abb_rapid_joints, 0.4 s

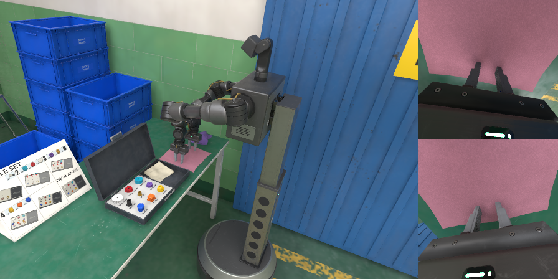R joints 68 17 -107 83 -64 -18 65, 478 -143 815, 0 0 -100, 100 -1 0, 33. L joints 76 -3 -125 73 -54 -4 -101, 478 35 813, 0 0 -100, -100 0 0, 33. Torso joints 864. Base. Camera -281 1333 1845, 34 -80 -50, -90 -44 8
T_ROB_R: MoveAbsJ [68.4,17.0,-107.1,82.6,-63.8,-17.6,65.1], vmax, fine, tool0;
T_ROB_R: g_MoveTo 32.5;
T_ROB_L: MoveAbsJ [75.7,-3.0,-124.9,73.2,-53.8,-4.4,-101.0], vmax, fine, tool0;
T_ROB_L: g_MoveTo 33.2;
Set_torso [863.5];
Set_base [0.0,0.0,0.0];

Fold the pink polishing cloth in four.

T_ROB_R: MoveAbsJ [68.1,16.8,-107.2,82.0,-63.5,-17.5,64.6], vmax, fine, tool0;
T_ROB_R: g_MoveTo 26.5;
T_ROB_L: MoveAbsJ [75.4,-3.1,-125.1,72.7,-53.5,-4.4,-101.3], vmax, fine, tool0;
T_ROB_L: g_MoveTo 26.2;
